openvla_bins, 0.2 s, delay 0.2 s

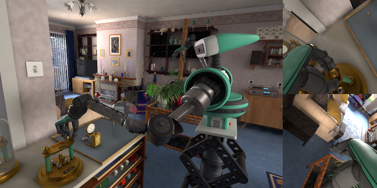R 325 -294 1385, -3 97 23, -85 -14 50, 96, tips 15 -12 123, 21 106 124, 4 106 125, -13 107 122, -28 104 102. L -334 202 731, -4 97 22, 91 12 -39, 21, tips 16 -28 124, 25 -64 125, 6 -65 125, -10 -40 60, -22 -40 54. Base. Camera 1332, 4 -97 -22

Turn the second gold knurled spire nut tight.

128 128 128 128 128 128 255 128 128 128 128 128 128 128 128 128 128 128 128 128 128 128 128 128 128 131 46 110 63 128 128 128 128 127 128 129 127 128 128 127 130 128 129 130 128 128 128
